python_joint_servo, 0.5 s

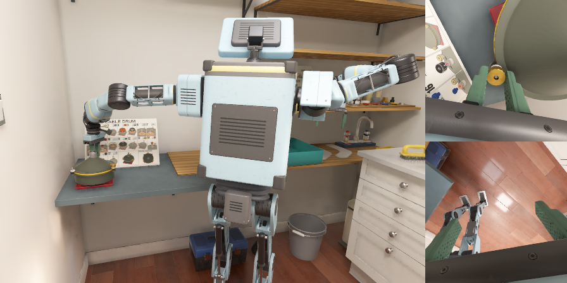R joints -20 116 29 126 108 -76 46, 325 -348 1117, 0 0 -100, 0 -100 0, 110. L joints 97 115 -121 58 107 -64 -148, -8 824 910, -1 0 -100, -100 -5 1, 25. Torso joints 519. Base. Camera -1109 -191 1359, 92 30 -25, 31 -95 3
right.servo_j([-0.351, 2.022, 0.500, 2.202, 1.892, -1.330, 0.805])
right.gripper.move(0.110)
left.servo_j([1.691, 2.008, -2.114, 1.012, 1.867, -1.124, -2.583])
left.gripper.move(0.025)
torso.move(0.519)
base.move(0.000, 0.000, 0.000)

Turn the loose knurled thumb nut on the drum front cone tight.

right.servo_j([-0.352, 2.023, 0.500, 2.201, 1.893, -1.329, 0.805])
left.servo_j([1.677, 2.002, -2.116, 1.010, 1.884, -1.116, -2.397])
left.gripper.move(0.040)
